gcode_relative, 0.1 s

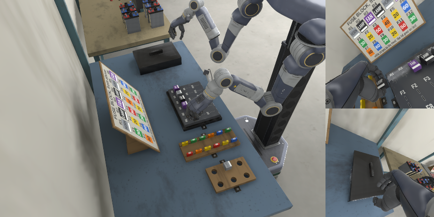R 383 -450 167, 0 1 -100, 83 -56 0, 30, tips 15 25 124, 21 69 125, 4 69 125, -12 70 122, -28 72 109. L 492 114 100, 0 -1 -100, -100 -2 0, 23, tips 15 -28 124, 24 -65 126, 6 -66 125, -10 -42 56, -22 -42 51. Base. Camera 785 795 993, -13 -65 -75, -95 29 -8

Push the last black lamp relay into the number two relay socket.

T1 G91 G1 X0.0 Y0.0 Z0.0 A0.0 B0.0 C0.0 S30.3
T2 G91 G1 X2.8 Y-21.0 Z-0.8 A0.1 B-0.2 C0.0 S8.1
